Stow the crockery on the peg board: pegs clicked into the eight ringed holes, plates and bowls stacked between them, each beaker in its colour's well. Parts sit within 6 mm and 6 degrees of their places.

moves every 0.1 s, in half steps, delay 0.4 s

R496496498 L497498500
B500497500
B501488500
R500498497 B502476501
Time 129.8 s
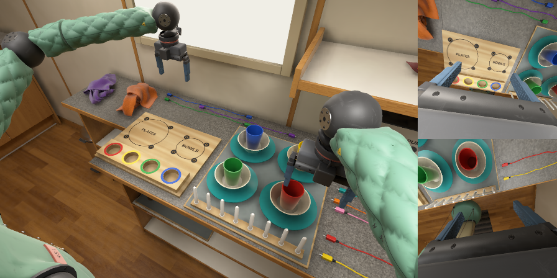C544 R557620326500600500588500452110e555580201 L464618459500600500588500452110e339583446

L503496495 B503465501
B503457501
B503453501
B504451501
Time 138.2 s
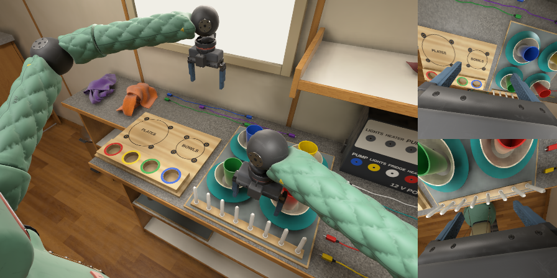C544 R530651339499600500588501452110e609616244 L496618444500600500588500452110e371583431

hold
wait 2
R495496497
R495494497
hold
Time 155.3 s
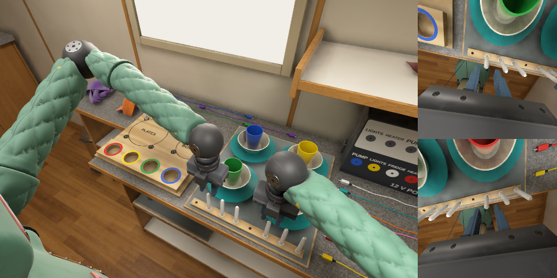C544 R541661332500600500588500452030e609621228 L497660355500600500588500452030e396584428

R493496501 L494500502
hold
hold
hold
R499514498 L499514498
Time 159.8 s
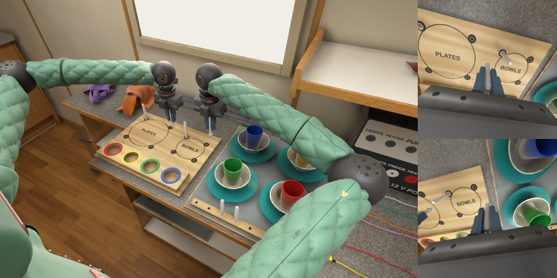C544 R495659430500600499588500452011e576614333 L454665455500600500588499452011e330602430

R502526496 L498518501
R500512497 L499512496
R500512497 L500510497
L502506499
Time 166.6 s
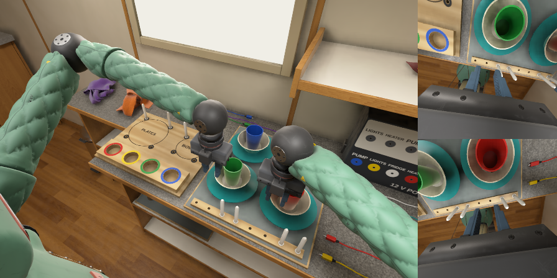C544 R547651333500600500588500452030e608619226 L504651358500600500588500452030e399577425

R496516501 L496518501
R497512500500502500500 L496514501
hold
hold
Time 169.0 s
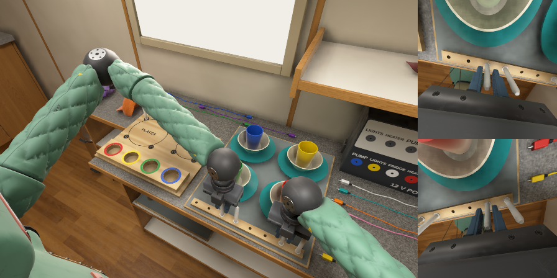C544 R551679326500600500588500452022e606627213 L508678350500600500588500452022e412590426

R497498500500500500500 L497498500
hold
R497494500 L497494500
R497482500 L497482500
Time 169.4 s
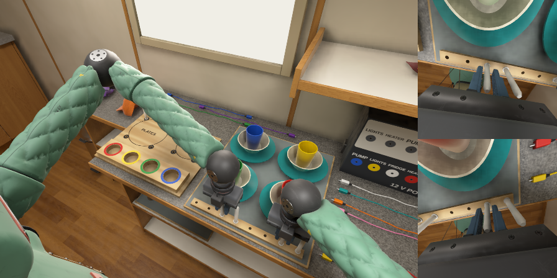C544 R551679326500600500588500452022e606627213 L508679350500600500588500452022e412591426

R496468501 L496466501
R486454511e505486525 L483450511
R473448524e509482549 L466444528
R454448545e516482583 L444448551e425482515
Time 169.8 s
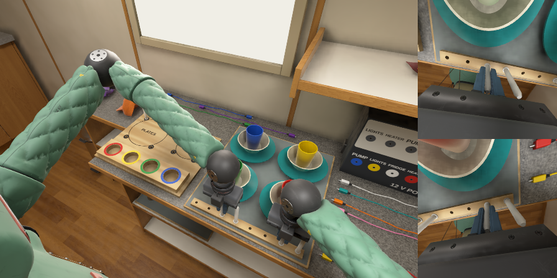C544 R551678326500600500588500452011e606627213 L508678350500600500588500452011e412590426

R438458563e515486611 L429462565e405494520
R430468575e512486626 L421470574e394500522
R425478576e506488631 L417480575e390506520
R425484576e501490631 L417486575e387512517
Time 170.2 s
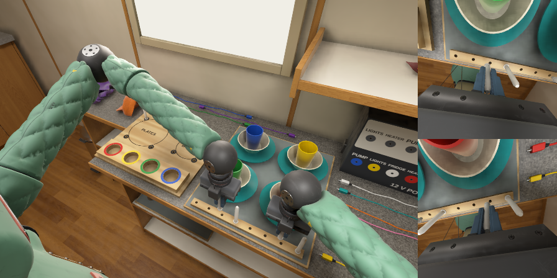C544 R546668331500600500588500452011e608624223 L501668356500600500587500452011e401585427

R427486575e494492629 L417488573e391518511
R426490573e488492628 L417492575e387518507
R426492573e481494626 L417494575
R427496575e476494623 L417494575
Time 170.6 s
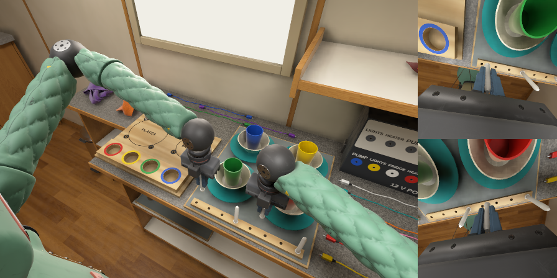C544 R534664345500600500588500452011e610620249 L487664369500600500587499451011e377585431

R425496576 L417496575
R427496575 L418498574
R427496575 L418496574e398528485
R427496575 L417496575e398526480
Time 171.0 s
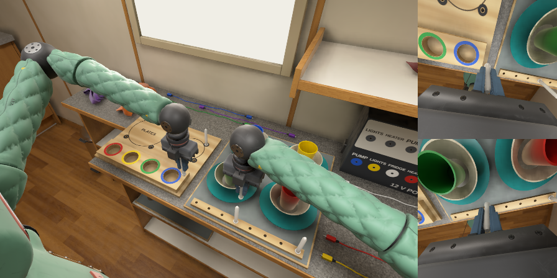C544 R517663363500600500588500452011e606618275 L468662387500600500587500452011e351588431

R427496575 L418496574e406526476
R425496576 L418496577e409530474
R425496576 L420496576e413532473
R427496575 L418496574e419530470
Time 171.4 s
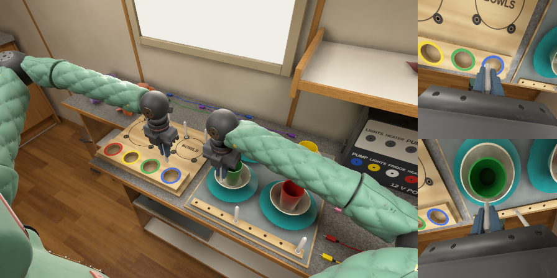C544 R502662378500600499588500452011e598616299 L451662403500600500587499452011e328593428

R430498572 L420498573e426530470
R432500571 L423498573e434526469
R432502571 L423500573
R431506574 L421502574
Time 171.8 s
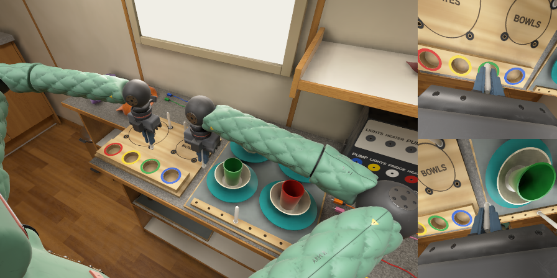C544 R488662393500600499588500452011e587615320 L436662417500600499587499452011e308599421

R430512575 L420508573
R433520570 L423516570e454526473
R440528562 L428524566e463524476
R459536544 L446532551e475522485
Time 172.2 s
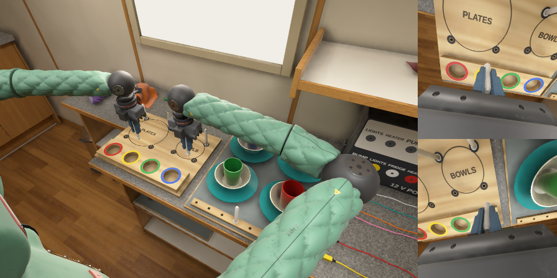C544 R471663411500600499588500452011e573615337 L417663435500600499587499452011e293605413

R478538523 L468536531e492520496
R494530508 L486530511e498516501
R499518498 L496520501e504510505
R500512497 L500516497e508504506
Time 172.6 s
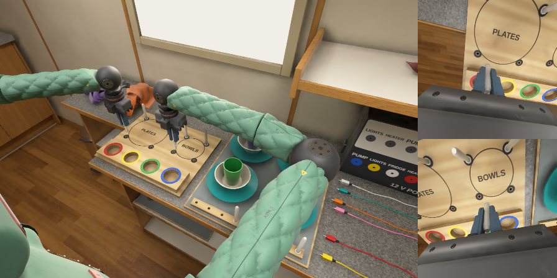C544 R459668423500600499588499452011e561618349 L403667448500600499588499452011e283610407

R499510498 L500512497
R499506498
hold
hold
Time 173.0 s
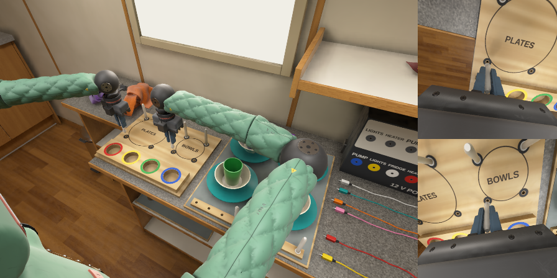C544 R458675425500600500588500452011e559621350 L400674451500600500587500452011e282612407

hold
hold
R502498496 L503496497
R505498493 L505496496
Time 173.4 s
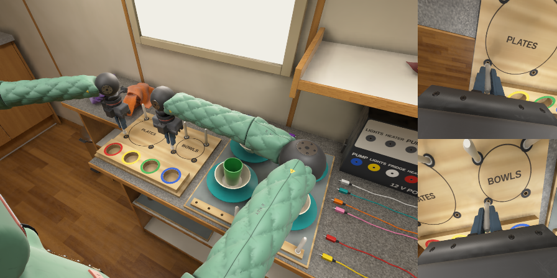C544 R457676425500600500588500452011e559622350 L400675451500600500588500452011e282612406

hold
L503496495
R500496497
hold
L499498498
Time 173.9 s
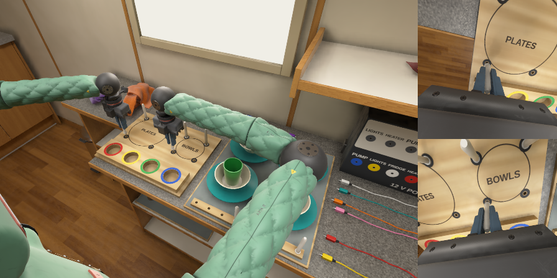C544 R458676425500600500588500452011e560622350 L401675451500600500588500452011e283612407

R502502499 L497504497
R500510500 L497512497
R499514498 L497514497
R499514498 L499514498
R500516497 L500516497
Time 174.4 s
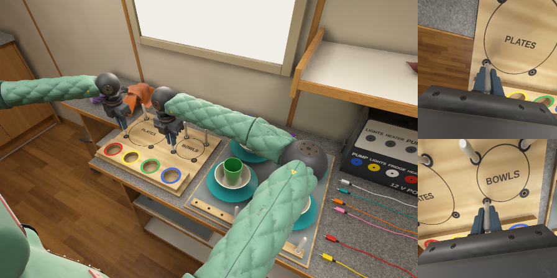C544 R458676425500600500588500452011e560622350 L401676451500600500588500452011e282613407

R500520497 L500518497
R500524497e492512506 L500524497
R502526499 L500528497e509508508
R502526499 L502528499
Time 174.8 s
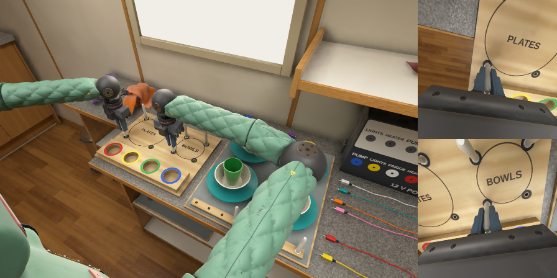C544 R458679425500600500588500452011e560624350 L400679451500600500588500452011e282614407

L502518499
R502506499 L500508497
R502494499 L500496497
R500492497 L500494497
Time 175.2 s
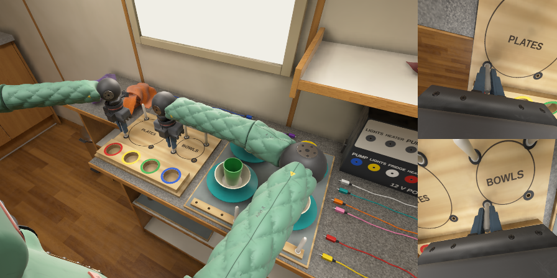C544 R458681425500600501588500452011e559623350 L400681450500600501588500452011e283614407

hold
hold
R500494497 L500496497
R500496497502500499515 L500498497503500500515
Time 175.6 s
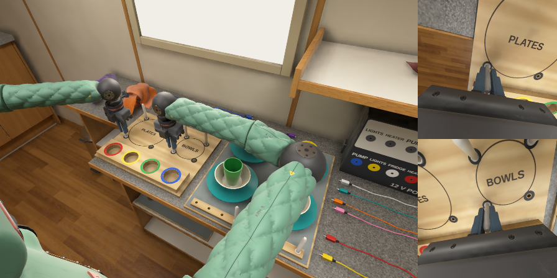C544 R458681425500600499588500452011e559623350 L400681451500600499587500452011e283614407

hold
hold
hold
R503496497 L500494497
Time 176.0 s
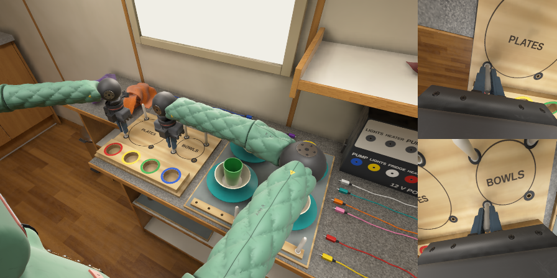C544 R458681425500600500588500452011e560623350 L400681451500600499587500452011e282614407

R503484497 L500480497
R500466497 L500462497
R500438497 L502432496
R502416496 L503408495e508476504
R508406491 L511404488e516466507
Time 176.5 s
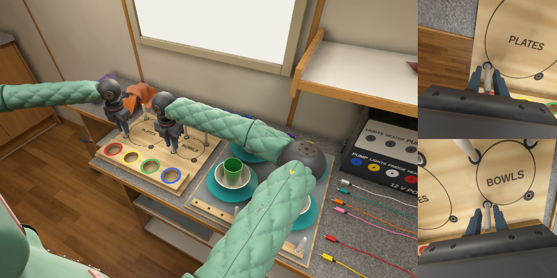C544 R458681425501600500588499452026e560622350 L400681451500600500587500452026e282614407

R516418479 L525416477
R534432462 L547434457
R554446446498500501504 L567448440500500500504
R570460430 L579466426
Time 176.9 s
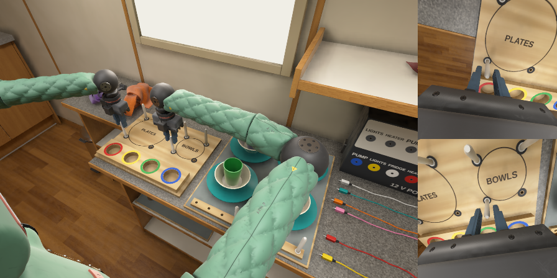C544 R459665424501600500588499452026e560614349 L401664450500600501587500452026e282609406

R573474425 L582478423e563466536
R573484422500500500500 L582488423
R574490419 L582490423
R573492422 L582494420e581474540
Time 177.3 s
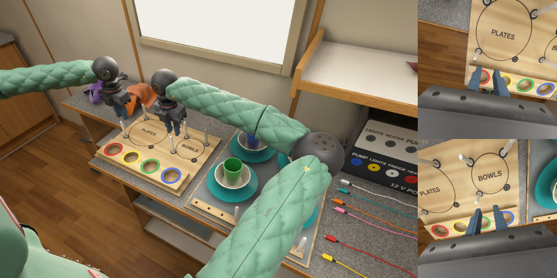C544 R469654415500600500588500452030e570610339 L413653439500600501588500452030e291603411

R575494424 L583492422e587468537
R576492423 L585492421e591470536
R575494421 L583492422e595472534
R575492421 L583494422e601472532
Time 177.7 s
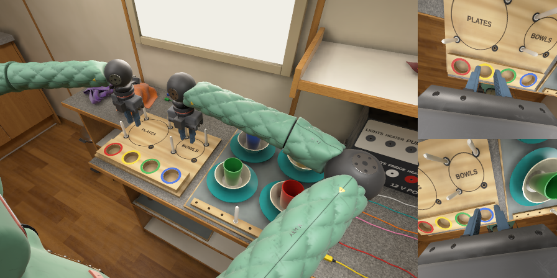C544 R482652401500600500588500452030e584610323 L428652425500600501588501452030e304596418

R572492424 L582494423e604476529
R572492424 L580494424e605478525
R573492422 L582492423e612476520
R575494421 L583492422e616476516
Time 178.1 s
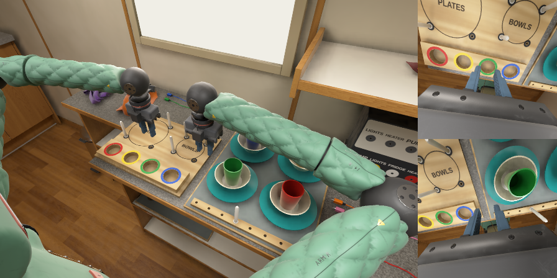C544 R498651385500600500588500452030e596611303 L446651410500600501588501452030e324589425

R575492424 L583492422e615478512
R575492424 L582494423e616480506
R573494422 L581494422e619482501
R570494425 L579492426e616484496
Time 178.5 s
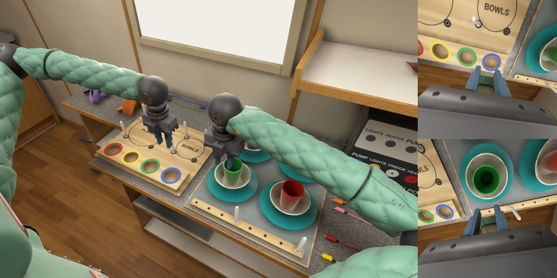C544 R515650367500600500588500452030e604613281 L465650392500600501588501452030e346582429

R570492425 L579494426e617488492
R570494425 L579496426e616490488
R572496424 L582498423e620492483
R572502424 L581500422e618494477
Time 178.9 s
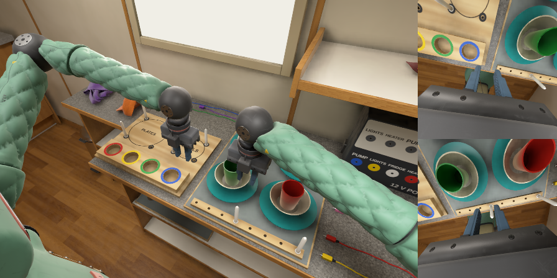C544 R529649354500600500588500452030e609616256 L481649378499600501588501452030e370576428

R572506424 L579504423e615500473
R570512425 L579510426e615506471
R564518430 L574518429e610512470
R548528448 L560528444e591518475
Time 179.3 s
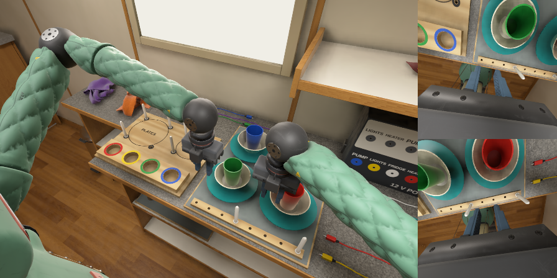C544 R545649338500600500588501452030e609619230 L498649362499600501588501452030e394573424

R532534466 L541536459e570522482
R513530484 L519534479e542522492
R502522496 L503526495499498498500e520520499
R496514501 L497518500
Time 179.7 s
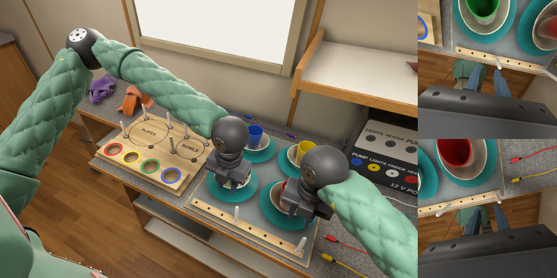C544 R560653322499600500588501452030e605622207 L516653346499600501588501452030e415573418

R496510501 L497512500
hold
hold
hold
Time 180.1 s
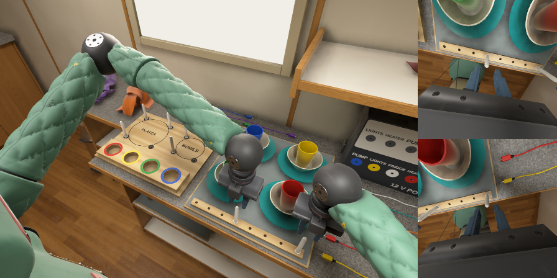C544 R562659320500600500588500452030e604624204 L519659344500600500588500452030e420576417

hold
hold
hold
R494496499 L496498501
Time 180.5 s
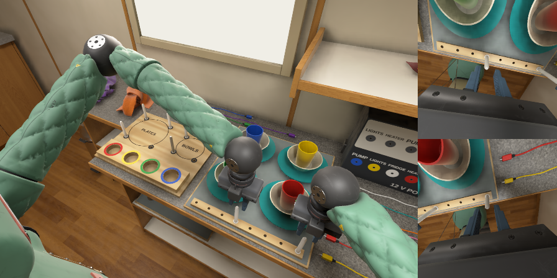C544 R562660320500600500588500452030e603624203 L519660343500600500588500452030e420576417

R493496501 L491498502
hold
R496498501
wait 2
R500512497 L500514500
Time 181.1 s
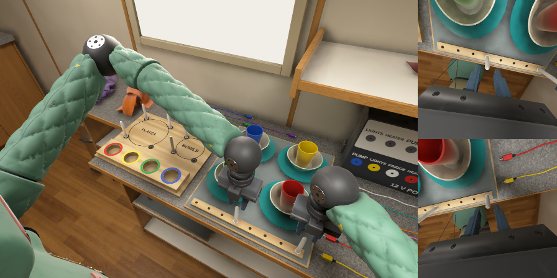C544 R562660320500600500588500452030e604624204 L518661344500600500588500452030e419576417

R502532496500500500492 L502534499500500500492
R500560497 L502562499
R499578498 L500576497e528544506
R499570498 L499568498
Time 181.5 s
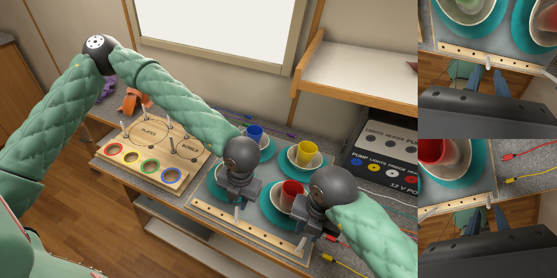C544 R562660320500600500588500452030e604624204 L518661344500600500588500452030e420577417

R497546497 L496546498
R496518498 L496522498
hold
R497496500 L497496500
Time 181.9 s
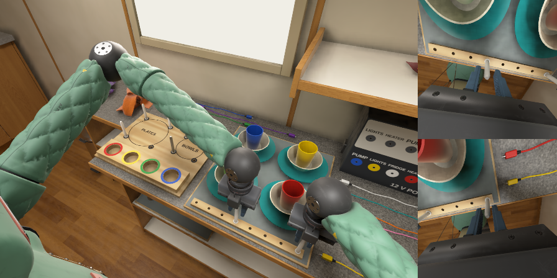C544 R562674320500600499588500452022e603627202 L519674344500600500588500452030e424584418

R497498500502500499478 L498496501500500500478
hold
hold
hold
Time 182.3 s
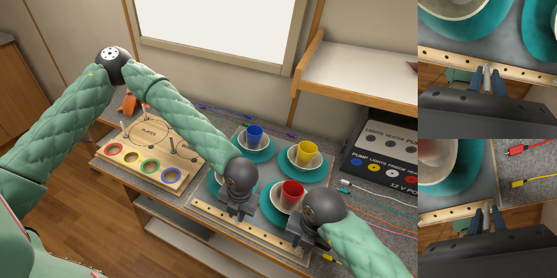C544 R562678320500600500588500452022e603627201 L518679344500600500588500452022e425586419

R497494500 L497494500
R497480500 L497484500
R497462503 L496470501
R484442515 L488454510
